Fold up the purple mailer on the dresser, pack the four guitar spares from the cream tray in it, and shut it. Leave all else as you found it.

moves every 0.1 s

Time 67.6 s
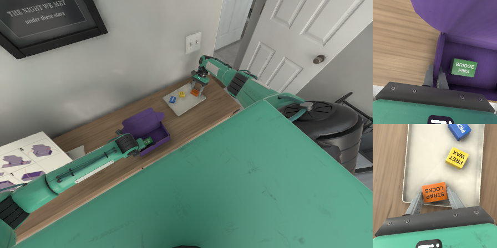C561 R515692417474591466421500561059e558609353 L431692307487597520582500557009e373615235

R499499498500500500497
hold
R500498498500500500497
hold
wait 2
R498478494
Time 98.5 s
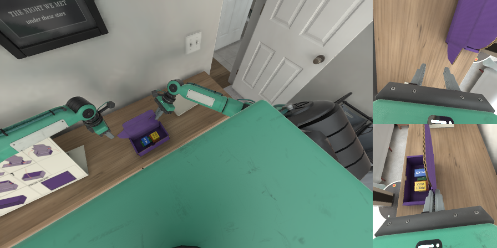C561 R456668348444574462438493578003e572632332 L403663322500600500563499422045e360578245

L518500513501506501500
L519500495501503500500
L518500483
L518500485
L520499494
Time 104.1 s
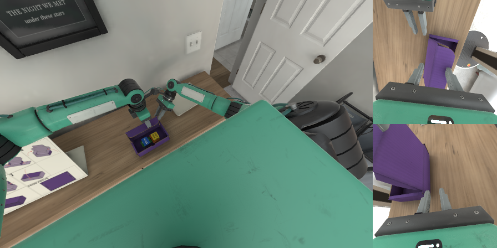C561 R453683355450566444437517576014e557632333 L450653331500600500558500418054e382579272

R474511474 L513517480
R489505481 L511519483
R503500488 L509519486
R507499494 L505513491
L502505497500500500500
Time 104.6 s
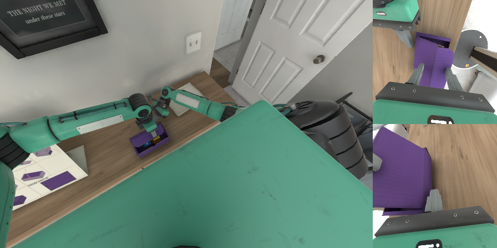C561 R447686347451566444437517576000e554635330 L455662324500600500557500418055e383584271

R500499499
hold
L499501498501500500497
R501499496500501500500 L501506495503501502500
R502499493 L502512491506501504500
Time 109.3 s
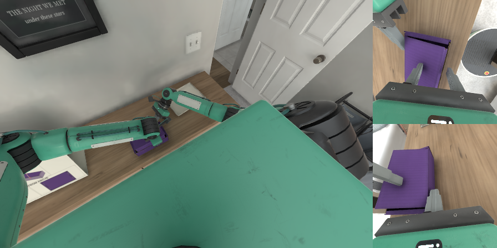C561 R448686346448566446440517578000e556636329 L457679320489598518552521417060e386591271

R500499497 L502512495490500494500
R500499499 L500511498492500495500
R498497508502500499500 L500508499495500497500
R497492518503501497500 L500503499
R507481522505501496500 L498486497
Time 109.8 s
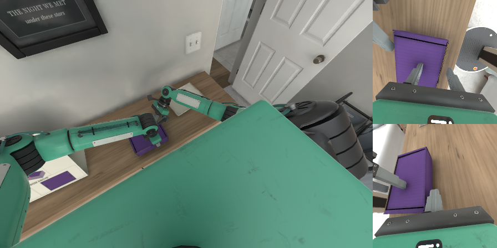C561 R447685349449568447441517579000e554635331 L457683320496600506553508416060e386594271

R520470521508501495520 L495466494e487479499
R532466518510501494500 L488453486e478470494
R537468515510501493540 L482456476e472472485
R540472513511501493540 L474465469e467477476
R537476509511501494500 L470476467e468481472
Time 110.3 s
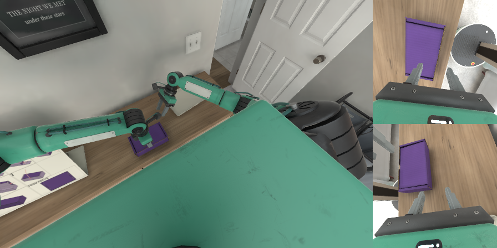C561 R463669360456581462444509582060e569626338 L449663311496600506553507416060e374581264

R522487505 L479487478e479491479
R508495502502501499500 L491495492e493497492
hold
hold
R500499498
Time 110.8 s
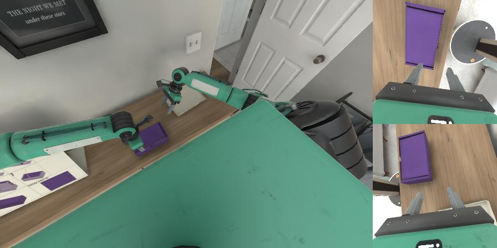C561 R469666361458585467445506584060e576624338 L444660306496600506553507416060e369579258

hold
hold
hold
hold
hold
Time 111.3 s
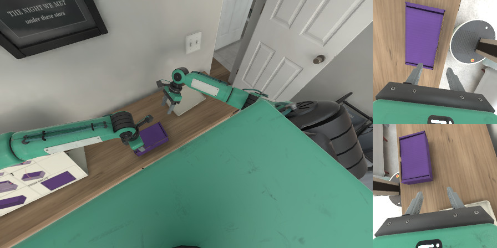C561 R469666361458585467445506583060e576624338 L444660306496600506553507416060e369579259

hold
hold
hold
hold
hold
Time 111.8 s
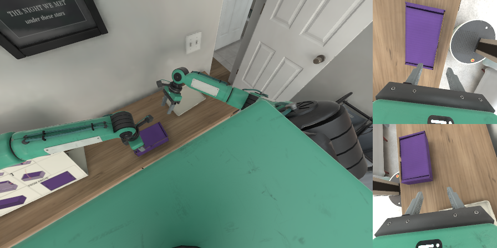C561 R469666361458585467445506583060e576624338 L444660306496600506553507416060e369579259

done
